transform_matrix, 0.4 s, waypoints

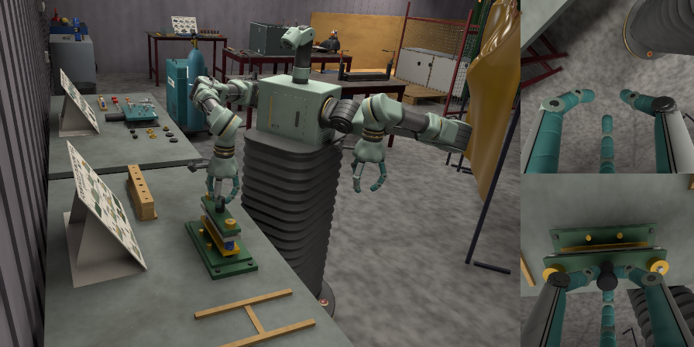R 564 73 168, 1 -5 -100, -90 -44 2, 23, tips 0 -20 146, 17 9 146, -16 11 146. L 288 403 230, 1 0 -100, -56 -83 0, 44, tips 0 30 147, 25 -15 146, -26 -15 147. Base. Camera 1404 768 753, -76 -50 -41, -58 81 7
right matrix: 0.444 -0.896 0.007 0.564 -0.895 -0.444 -0.049 0.073 0.046 0.016 -0.999 0.168; gripper: 0.023; thumb: 0.000 -0.020 0.146; index: 0.017 0.009 0.146; middle: -0.016 0.011 0.146
left matrix: 0.827 -0.562 0.005 0.288 -0.562 -0.827 0.000 0.403 0.004 -0.003 -1.000 0.230; gripper: 0.044; thumb: 0.000 0.030 0.147; index: 0.025 -0.015 0.146; middle: -0.026 -0.015 0.147
base: 0.000 0.000 0.000

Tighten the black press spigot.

right matrix: -0.567 -0.823 -0.035 0.564 -0.822 0.568 -0.034 0.073 0.048 0.009 -0.999 0.170; gripper: 0.009; thumb: 0.000 -0.002 0.136; index: -0.007 0.000 0.132; middle: 0.006 -0.007 0.131
left matrix: 0.827 -0.562 0.006 0.288 -0.562 -0.827 0.001 0.404 0.005 -0.004 -1.000 0.230; thumb: 0.000 0.030 0.146; index: 0.026 -0.016 0.146; middle: -0.027 -0.015 0.146
